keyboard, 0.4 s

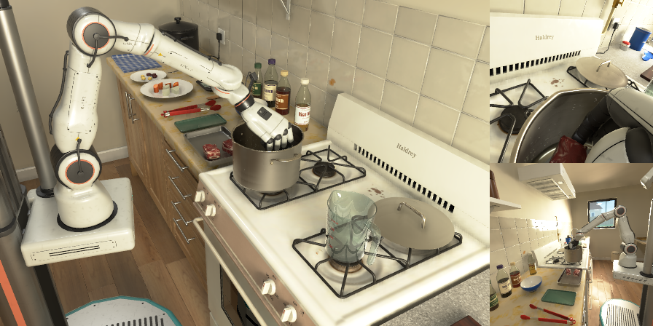R 113 679 1221, 17 95 25, 82 0 -58, 23, tips 21 36 176, 22 96 178, 9 64 89, -14 61 80, -31 59 72. Base. Camera 793, 0 51 86, 100 0 0

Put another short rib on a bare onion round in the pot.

> f20 x15
